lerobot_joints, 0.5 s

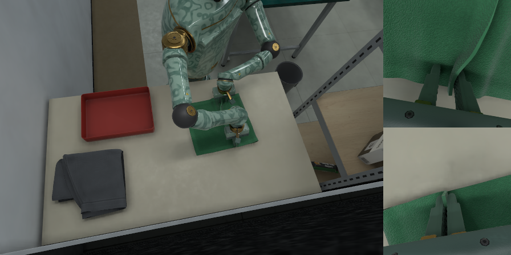R joints 104 45 -123 109 -142 72 -83, 518 -259 26, 33 -12 -94, -61 -78 -11, 3. L joints 76 -11 -97 95 103 -119 109, 313 -108 23, 8 9 -99, -61 -78 -12, 21. Torso joints 273. Base. Camera 542 -726 1136, -21 32 -93, 75 66 6
{"right_j1.pos": 103.5, "right_j2.pos": 45.3, "right_j3.pos": -123.2, "right_j4.pos": 109.5, "right_j5.pos": -142.5, "right_j6.pos": 71.9, "right_j7.pos": -83.3, "right_grip.pos": 3, "left_j1.pos": 75.8, "left_j2.pos": -10.7, "left_j3.pos": -97.3, "left_j4.pos": 95.0, "left_j5.pos": 103.4, "left_j6.pos": -118.6, "left_j7.pos": 109.1, "left_grip.pos": 19, "t1.pos": 272.6, "forward.pos": 0.0, "left.pos": 0.0, "turn_left.pos": 0.0}

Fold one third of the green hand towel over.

{"right_j1.pos": 103.5, "right_j2.pos": 45.4, "right_j3.pos": -123.3, "right_j4.pos": 109.5, "right_j5.pos": -142.5, "right_j6.pos": 71.8, "right_j7.pos": -83.2, "right_grip.pos": 5, "left_j1.pos": 75.9, "left_j2.pos": -10.6, "left_j3.pos": -97.2, "left_j4.pos": 95.0, "left_j5.pos": 103.6, "left_j6.pos": -118.6, "left_j7.pos": 109.0, "left_grip.pos": 13, "t1.pos": 272.6, "forward.pos": 0.0, "left.pos": -0.1, "turn_left.pos": 0.0}
